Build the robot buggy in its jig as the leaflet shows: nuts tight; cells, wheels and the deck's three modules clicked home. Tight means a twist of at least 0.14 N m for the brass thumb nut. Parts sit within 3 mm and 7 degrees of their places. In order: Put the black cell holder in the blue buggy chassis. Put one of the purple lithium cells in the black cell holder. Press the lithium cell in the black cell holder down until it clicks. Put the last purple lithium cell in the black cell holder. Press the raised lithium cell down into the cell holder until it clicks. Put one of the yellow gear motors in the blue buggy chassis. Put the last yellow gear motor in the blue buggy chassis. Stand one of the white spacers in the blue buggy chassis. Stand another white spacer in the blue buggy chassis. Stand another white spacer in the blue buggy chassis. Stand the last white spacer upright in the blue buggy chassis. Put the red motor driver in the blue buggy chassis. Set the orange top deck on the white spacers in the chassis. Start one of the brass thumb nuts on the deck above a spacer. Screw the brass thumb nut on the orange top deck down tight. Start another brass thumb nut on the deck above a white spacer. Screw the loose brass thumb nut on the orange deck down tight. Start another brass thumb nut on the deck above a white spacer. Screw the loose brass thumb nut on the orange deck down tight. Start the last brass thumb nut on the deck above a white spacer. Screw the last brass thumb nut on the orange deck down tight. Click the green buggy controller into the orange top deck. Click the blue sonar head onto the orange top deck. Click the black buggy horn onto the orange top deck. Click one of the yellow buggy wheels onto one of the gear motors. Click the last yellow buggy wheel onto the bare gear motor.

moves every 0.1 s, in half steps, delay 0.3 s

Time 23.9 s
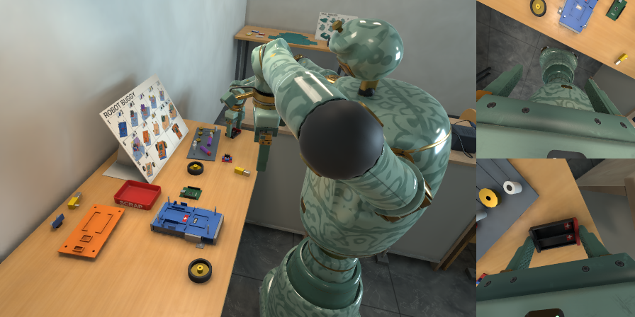C535 R510681559500600500553500585076e574592557 L520598395500600500501500600110e532542323

R500498500
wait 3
R500492500
R503482497
R518470481500504500500
R530462459500510500500
R529456420500518500500
R518456390497524499500
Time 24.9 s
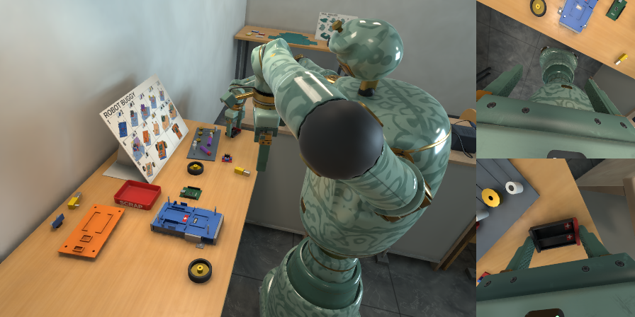C535 R511677558500600500554500584076e577591557 L520598395500600500501500600110e532542323

R504458372497528499500
R493464366497530499500
R484470366500530500500
R479474365500528500500e412480488
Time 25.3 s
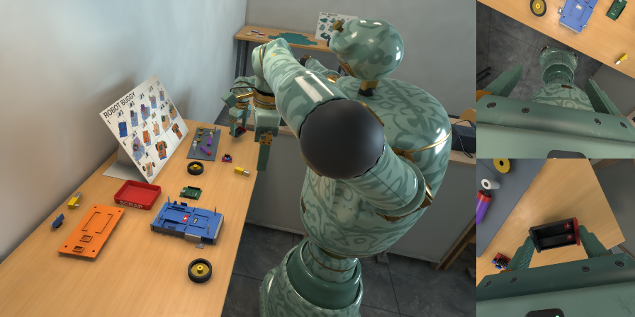C535 R515669541500600500565500576076e582591557 L520598395500600500501500600110e532542323

R475476365497528499500e397472477
R471476367497528499500e390478467
R469480366498530501500e381486451
R464482365498530501500e381488440
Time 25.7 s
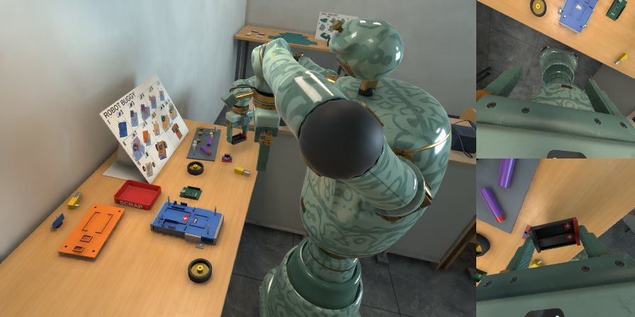C535 R512663514500600501579499561076e565587555 L520598395500600500501500600110e532542323

R462484366498530501500e381490425
R460486367497528499500
R457488368498528501500
R453490366498530501500
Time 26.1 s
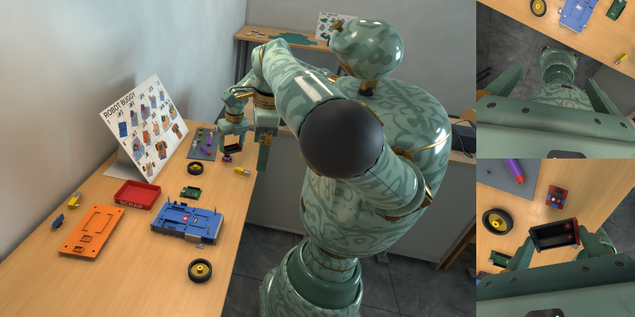C535 R505659486500600501590500543076e540585542 L520598395500600500501500600110e532542323

R452494368498530501500
R450496367498528501500
R444498369498528501500
R441504373498530501500
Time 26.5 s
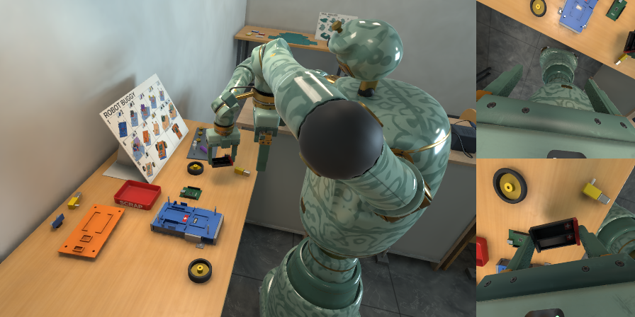C535 R496657459501600501597499523076e520586522 L520598395500600500501500600110e532542323

R436510375499530503500
R431516379499528503500
R423528396499528503500
R421540416498526501500
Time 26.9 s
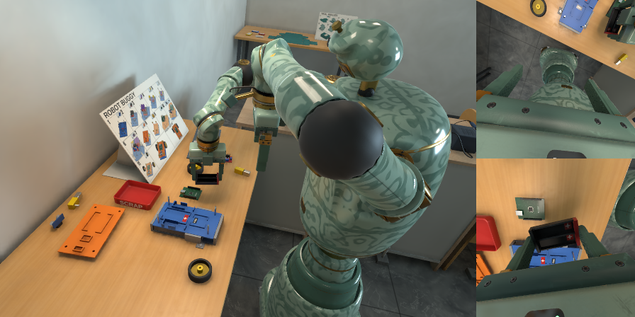C535 R482658430501600501600499500076e509589496 L520598395500600500501500600110e532542323

R436540451499520503500
R457532481499512503500
R477520497499506503500
hold
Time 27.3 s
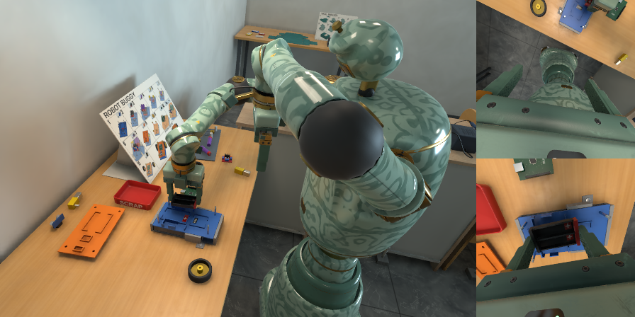C535 R467664413501600501598499482076e508595471 L520598395500600500501500600110e532542323

hold
hold
hold
R505500496
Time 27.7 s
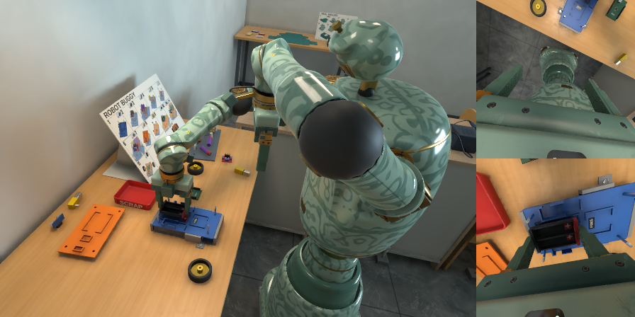C535 R464667413500600500598500479076e509597468 L520598395500600500501500600110e532542323

R508500492498502501500
R509500492
R507504495497500499500
R504508498495500498500
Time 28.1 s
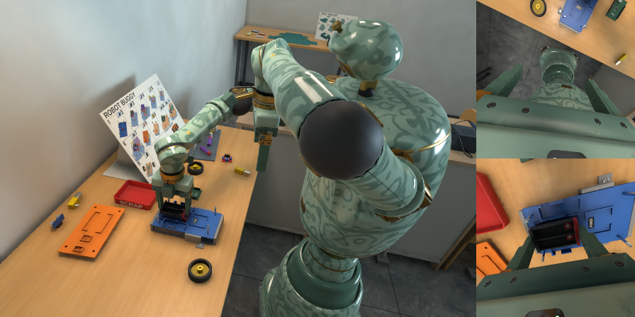C535 R465667411500600500598500478076e509597468 L520598395500600500501500600110e532542323

R502512499490500498500
R502510499488500498500
R502506499488500497500
R502502499488500497500
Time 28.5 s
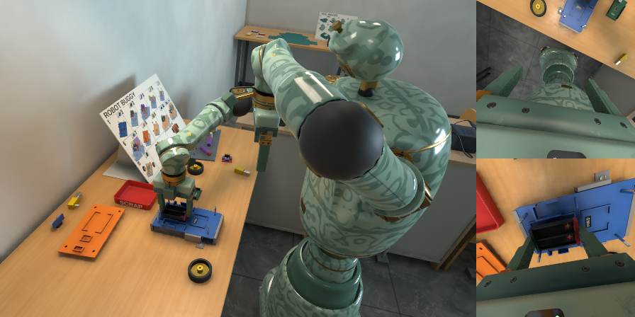C535 R466669411501600496598498479076e509599470 L520598395500600500501500600110e532542323

R501502502
R501502502
R500502504
R497502508503500501500
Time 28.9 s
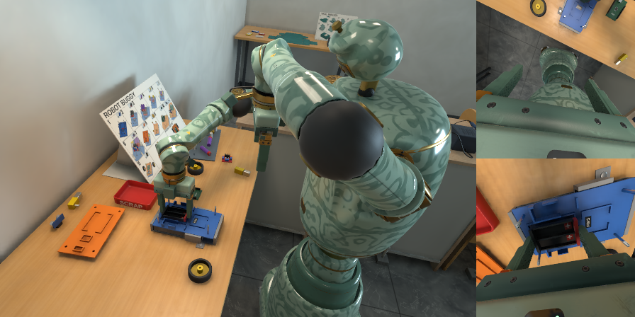C535 R466670411503599488598495479076e509601474 L520598395500600500501500600110e532542323

R498504505508500503500
R500506500512500503500
R501508497515500504500
R503506497514500503500
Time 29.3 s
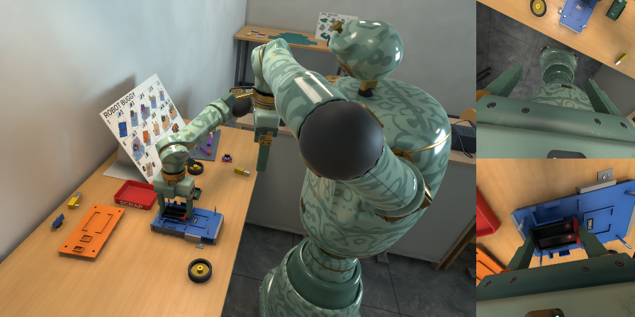C535 R466671412502600491598496479076e509601473 L520598395500600500501500600110e532542323

R503506497510500502500
hold
hold
hold
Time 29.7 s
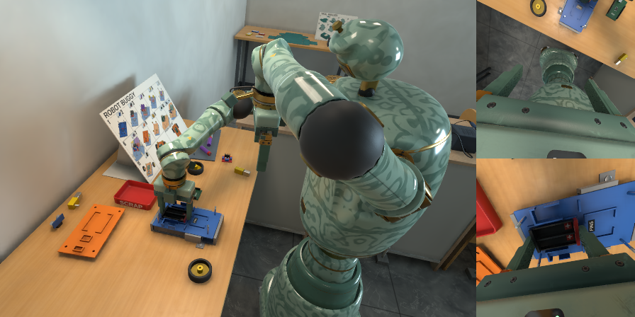C535 R466672411500600500598500479076e509600467 L520598395500600500501500600110e532542323

R500502500
R500500500500500500510
hold
R502498499
R503498501
R501496502
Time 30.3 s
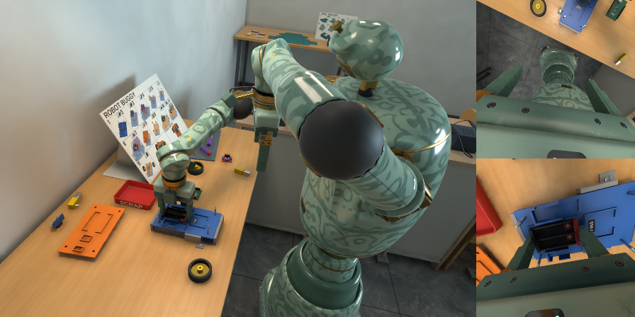C535 R466672411500600501598500479086e509600467 L520598395500600500501500600110e532542323

R500492500
R501480502
R502460510500504500500
R504442524500508500500
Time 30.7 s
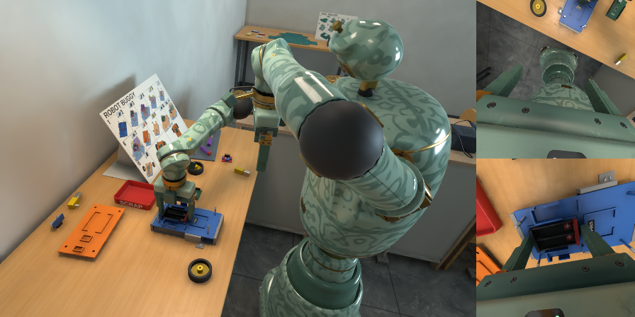C535 R466672411500600501598500479086e509600467 L520598395500600500501500600110e532542323

R508442564498514501500
R514456605498520501491
R517478630500522500500
R519496636501524497500e523498629
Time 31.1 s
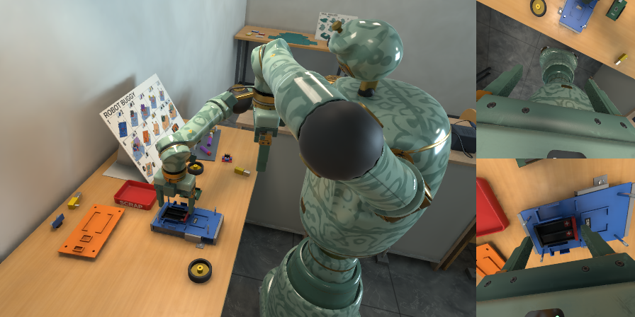C535 R466663415500600501597500475086e508593476 L520598395500600500501500600110e532542323

R520510637501524497500
R520518637499524498500
R520524637500524500500
R519526636502524499500
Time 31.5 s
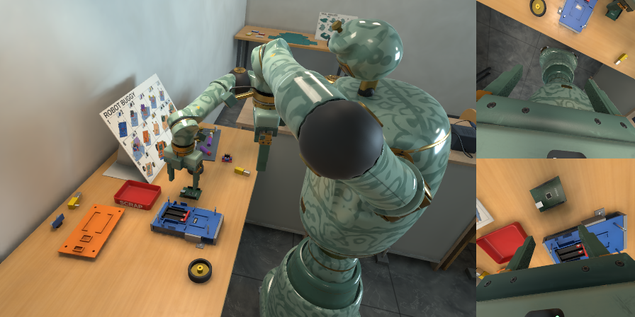C535 R470659441500600500591500459077e511591504 L520598395500600500501500600110e532542323

R519528636502524499500
R519526631502524499500
R520526633500524500500
R518524634500524500500
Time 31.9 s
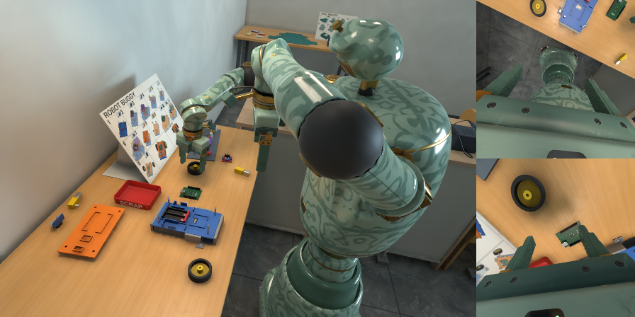C535 R473664470499600500583500444077e522593525 L520598395500600500501500600110e532542323

R517520632500522500500
R517516621502520499500
R514510590502516499500
R508504560500512500500
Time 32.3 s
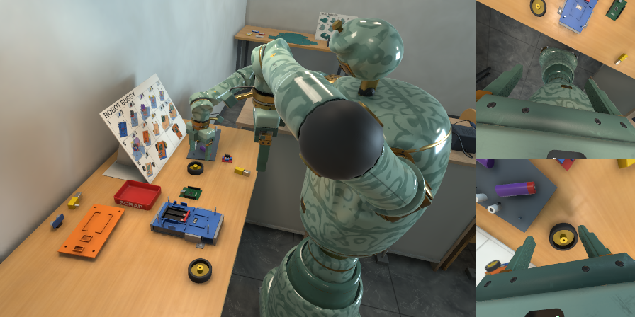C535 R477669497499600500572500431077e536595539 L520598395500600500501500600110e532542323

R503498527
R501498508
R500498500502500499500
R500500500
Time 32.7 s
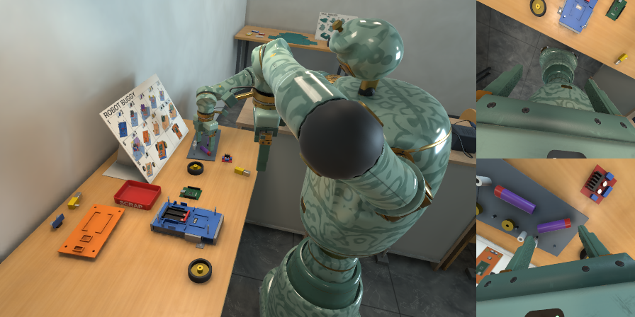C535 R479671515499600499565500424077e543595544 L520598395500600500501500600110e532542323

hold
R506504498
R508510494
R507524495
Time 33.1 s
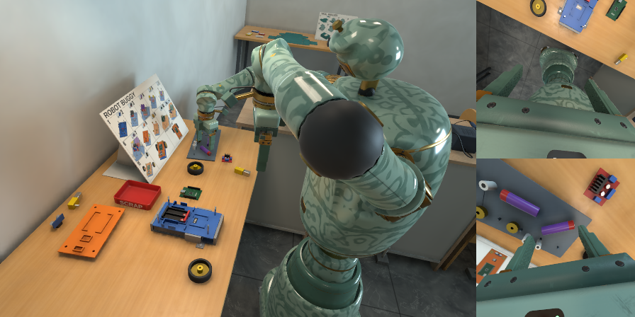C535 R479671515500600500565500424077e542595544 L520598395500600500501500600110e532542323

R506532498
R502528499
R500516500
R500506500
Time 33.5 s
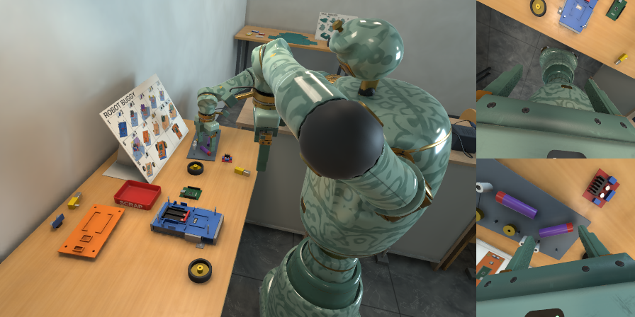C535 R480676514500600500565500424077e542597544 L520598395500600500501500600110e532542323

R502502499
R502500499
R502498499500500500460
R500498500500500500460
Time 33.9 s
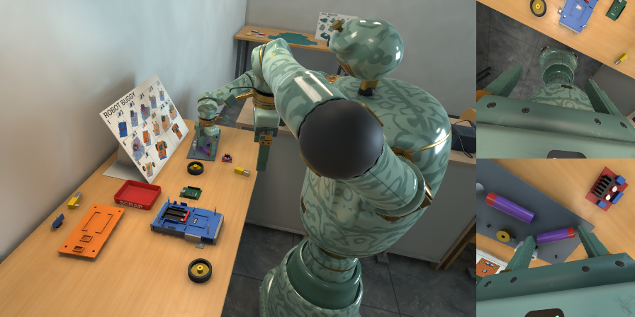C535 R480678514500600500565500424077e542598543 L520598395500600500501500600110e532542323

R500498500500500500460
R500500500500500500490
R502498499500500500490
R502498499500500500490
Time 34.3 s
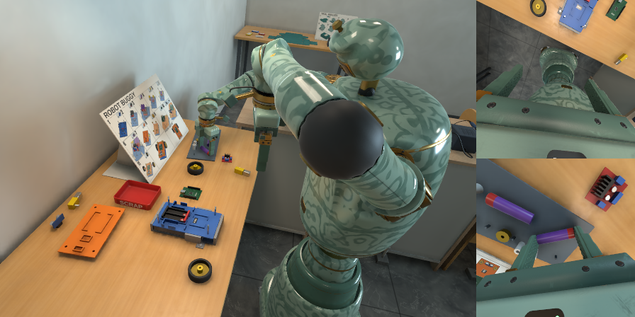C535 R480678514500600500565500424064e542598543 L520598395500600500501500600110e532542323

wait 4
R500492500
R504486498
R519476489500498500500
R538470473500494500500
R548462438500488500500
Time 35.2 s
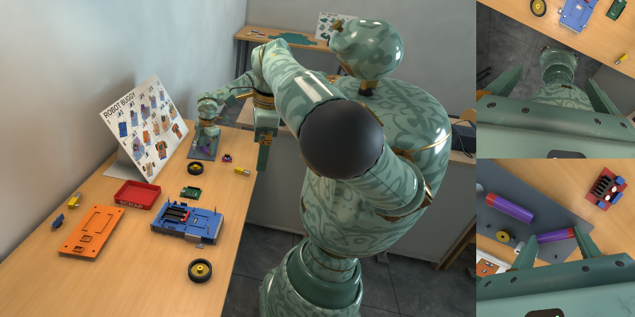C535 R481677514500600500565500424063e542597544 L520598395500600500501500600110e532542323

R545456407500482500500
R534456386499480498500
R521460376499480498500
R508466372499478498500
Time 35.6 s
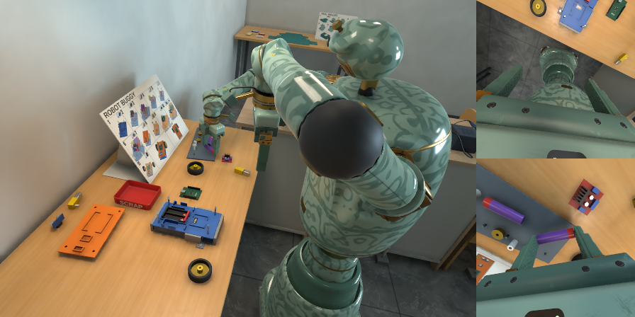C535 R488671505499600500569501428063e544594545 L520598395500600500501500600110e532542323

R501468371500478500500e424486435
R493470372500478500500
R489474372500480500500
R482478373497480499500
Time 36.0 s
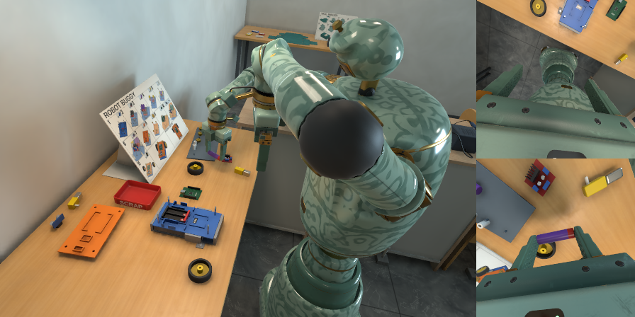C535 R491662477500600501580500441063e531592535 L520598395500600500501500600110e532542323

R479482374498478501500
R471486376498478501500
R464490376498480501500
R455500380498480501500
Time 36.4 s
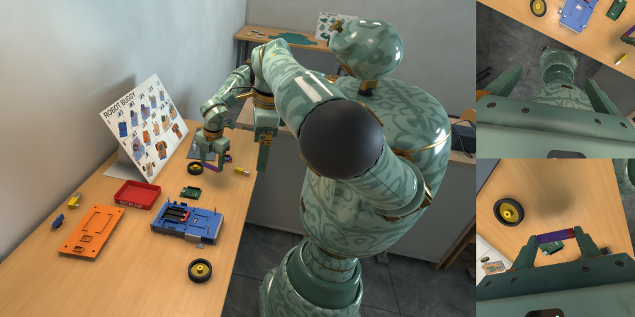C535 R488658453501600501588500452063e516591516 L520598395500600500501500600110e532542323

R446510384499478503500
R436526401499480503500
R430538428499482503500
R441540460499486503500
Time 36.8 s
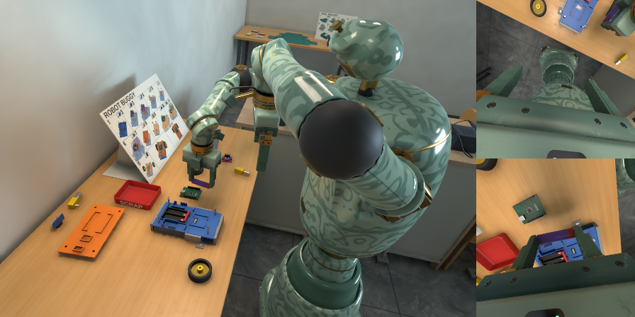C535 R481657428501600501594499466063e508591490 L520598395500600500501500600110e532542323

R458532488499490503500
R478518501
hold
R499500503
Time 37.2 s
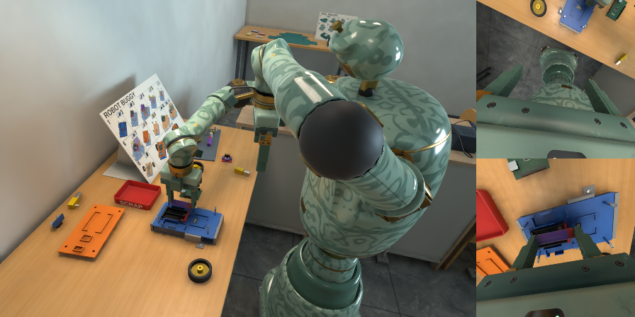C535 R468664414500600501597500477063e508596473 L520598395500600500501500600110e532542323

hold
hold
hold
R501500502
R502500504
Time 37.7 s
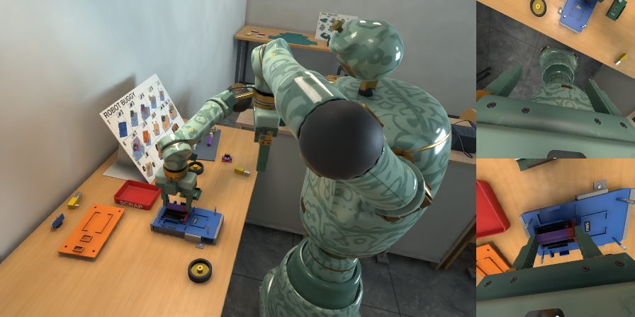C535 R467666414500600500598500478063e508596472 L520598395500600500501500600110e532542323

R502504504
R501508502
R501510502
R500510500500498500500
R500510500
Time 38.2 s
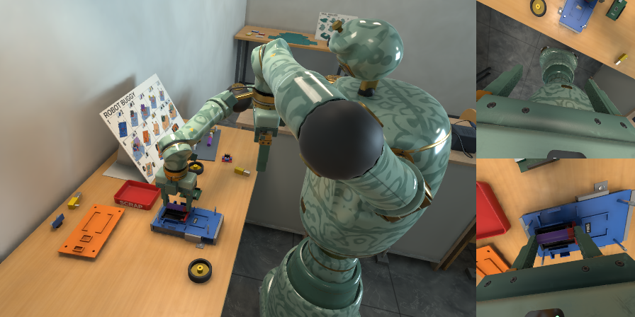C535 R467667415500600500598500478063e508597473 L520598395500600500501500600110e532542323

R502510499
R500510500
R501508502
hold
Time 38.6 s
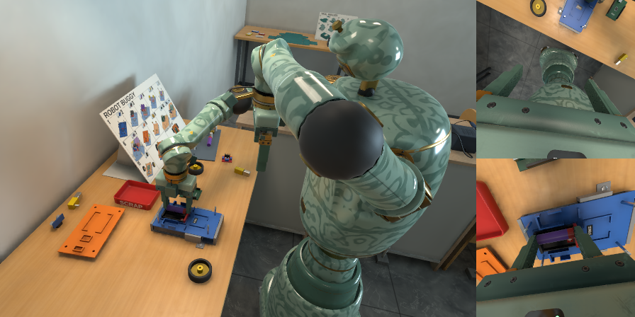C535 R466669415500600500598500479063e508598472 L520598395500600500501500600110e532542323

hold
R501502502
R500500500500500500510
R500500500500500500508
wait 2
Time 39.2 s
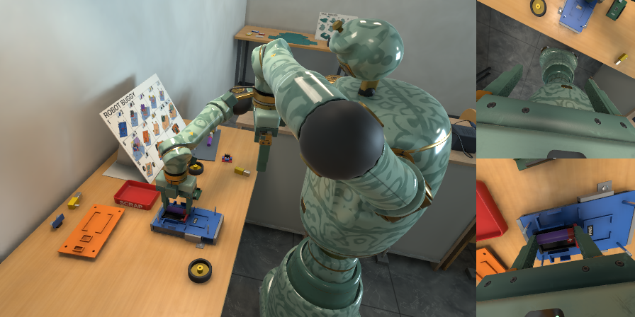C535 R466670415500600500598500479063e508598472 L520598395500600500501500600110e532542323

R501498502
R500492500
R499484498
R501478497
R501478497
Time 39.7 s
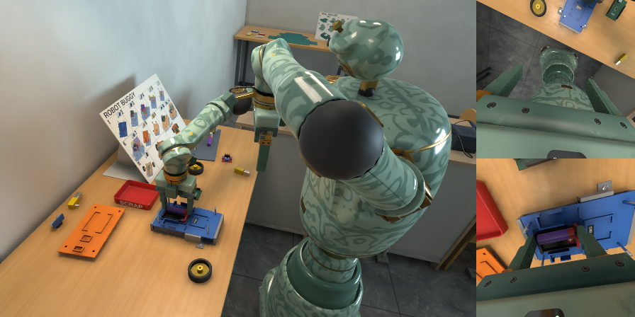C535 R466669415500600500598500479071e508598472 L520598395500600500501500600110e532542323

hold
hold
hold
R500498500500500500470
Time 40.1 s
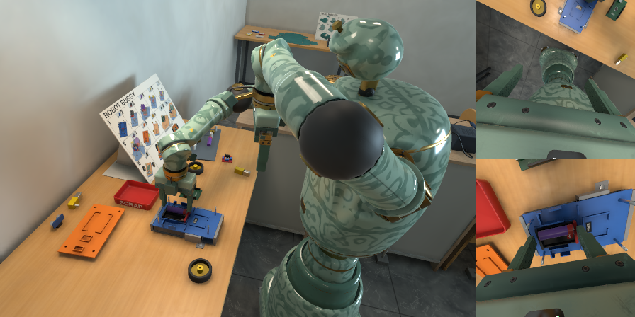C535 R466665414500600500598500479071e508596472 L520598395500600500501500600110e532542323

hold
hold
hold
hold
hold
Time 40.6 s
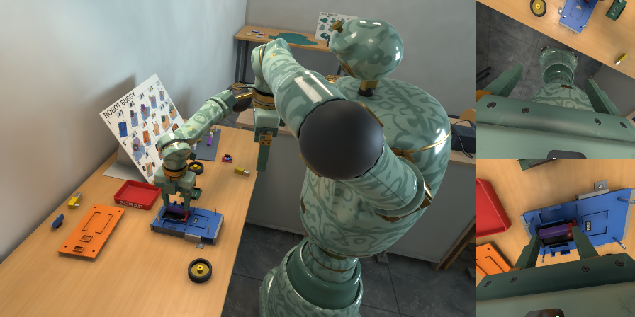C535 R466665414500600500598500479041e508596472 L520598395500600500501500600110e532542323

R503502501
R503506501
R500508500
R500508500
R502510499
R503510501
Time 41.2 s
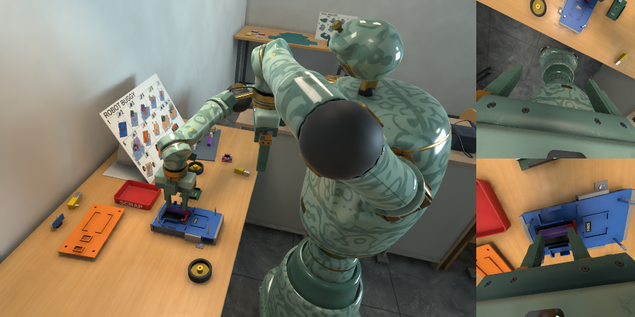C535 R466666414500600500598500479041e508597472 L520598395500600500501500600110e532542323

R500510500
R500514500
R500514500
R501514502
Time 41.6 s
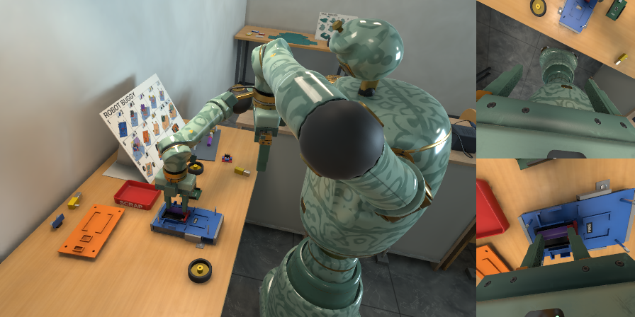C535 R466668414500600500598500479041e508598472 L520598395500600500501500600110e532542323

R501516502
hold
hold
R501508502
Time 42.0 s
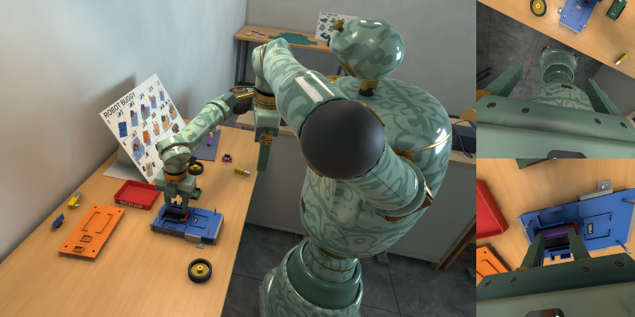C535 R466669414500600500598500479041e508598471 L520598395500600500501500600110e532542323

R501500502500500500500
R501492502
R502482504500502500500
R503460518500510500500
R507444541500518500531
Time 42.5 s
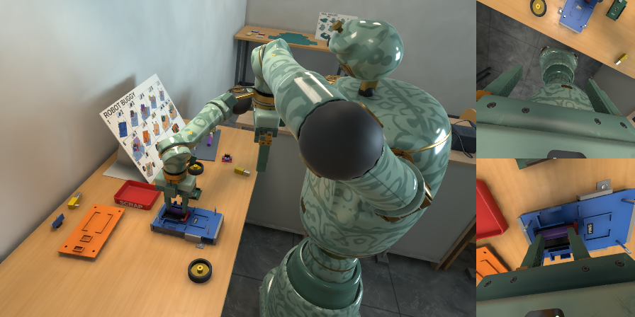C535 R466668414500600500598500479041e508598472 L520598395500600500501500600110e532542323

R510450580500530500500
R515468616500540500500e508484621
R518486634500544500500
R520500637500544500500
